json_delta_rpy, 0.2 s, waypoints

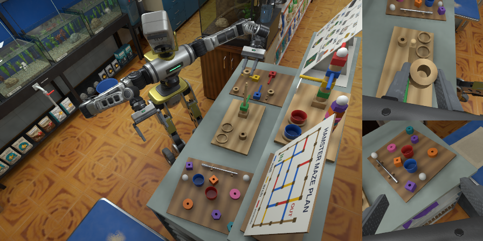R 434 -320 245, 77 0 -64, 0 -100 0, 110. L 438 241 274, 30 -70 -65, -92 -40 1, 36. Base. Camera 1071 -462 1010, -60 27 -75, 55 82 -16

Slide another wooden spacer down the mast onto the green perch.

{"right": {"position": {"x": -0.1, "y": 0.1, "z": 0.4}}, "left": {"position": {"x": 12.9, "y": -17.3, "z": 14.0}, "rotation": {"roll": 0.0, "pitch": 0.0, "yaw": 1.0}, "grip": 0.24}, "base": {"forward": -0.1, "left": 0.0, "turn_left": 0.0}}
